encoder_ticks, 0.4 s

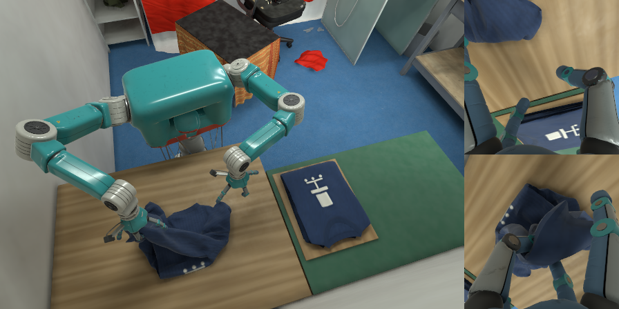R joints 127 69 -119 99 -68 67 56, 517 -301 246, 23 -5 -97, -95 20 -24, 2, tips 0 -8 122, 77 0 122, 0 7 126, -75 0 122. L joints 100 36 -77 89 -81 90 -93, 475 69 183, 4 2 -100, -97 -25 -4, 51, tips 0 33 123, 96 0 108, 0 -32 123, -96 0 109. Torso joints 374. Base. Camera 834 -116 1132, -46 20 -86, 41 91 0
3498,2831,699,3178,1269,2808,2690,2,0,-8,122,77,0,122,0,7,126,-75,0,122,3182,2462,1176,3059,1127,3072,991,51,0,33,123,96,0,108,0,-32,123,-96,0,109,374,0,0,2048

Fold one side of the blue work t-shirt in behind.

3498,2832,699,3178,1269,2808,2689,0,0,22,97,76,0,122,0,-36,75,-75,0,122,3176,2432,1161,3041,1121,3053,1164,52,0,33,123,96,0,108,0,-33,123,-96,0,108,374,0,0,2048
